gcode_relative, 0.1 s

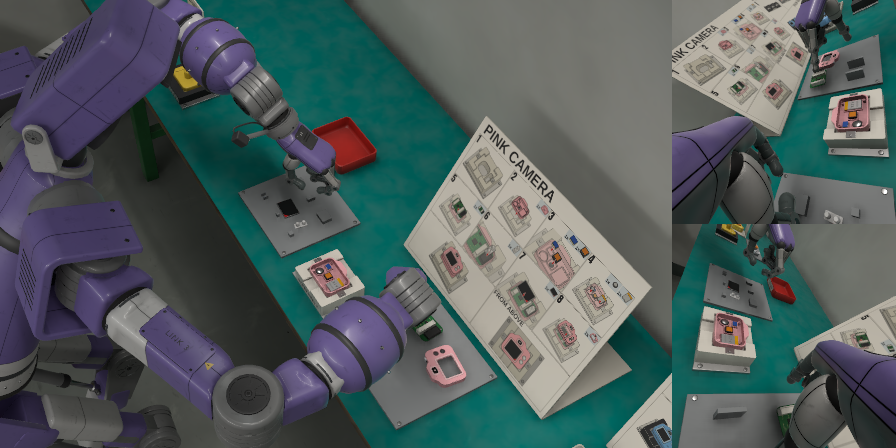R 521 -325 80, 0 1 -100, 53 85 1, 66, tips 15 -8 124, 15 101 125, 6 44 75, -10 40 66. L 514 -22 94, 0 0 -100, -67 74 0, 11, tips 18 -29 107, 17 -65 107, 7 -43 74, -10 -40 66. Base. Camera -6 -1117 1437, 30 57 -76, 89 -46 0

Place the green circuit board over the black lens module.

T1 G91 G1 X0.0 Y0.0 Z0.0 A0.0 B0.0 C0.0 S71.2
T1 M100 (thumb) 0.3 -1.7 -0.6
T2 G91 G1 X0.0 Y0.0 Z0.0 A0.0 B0.0 C0.0 S10.4
